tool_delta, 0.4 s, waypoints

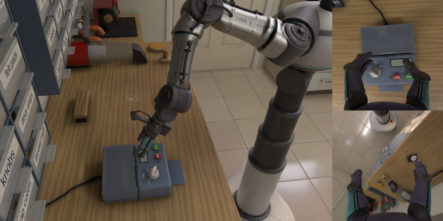R 200 374 966, 0 100 0, -60 0 -80, 83, tips 0 -50 96, 8 49 97, -8 49 97. L -60 572 536, -51 86 -7, 0 9 100, 50, tips 0 31 96, 8 -30 97, -8 -30 97. Camera 697, 1 64 77, 100 -2 0

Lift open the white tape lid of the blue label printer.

R500500500 L493502544500500500501t500500500i500500500m500500500
